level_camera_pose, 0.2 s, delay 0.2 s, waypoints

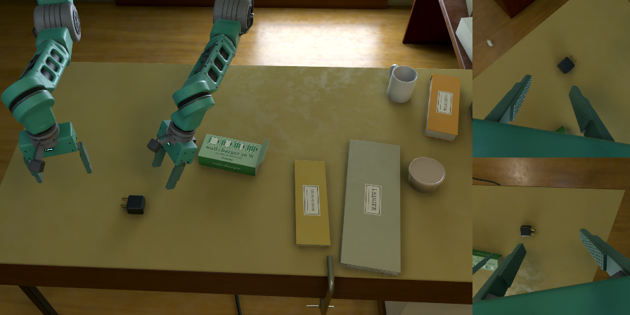R -431 957 710, 0 100 0, -97 0 -23, 104. L -211 1049 764, -39 89 -22, -51 -1 86, 71. Base. Camera 1213, -2 79 61, 100 2 0
R392739428500600500403500477104 L447762441461589478449499586071 B500500500

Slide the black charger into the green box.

L437780441441580495491499600071 B500499500
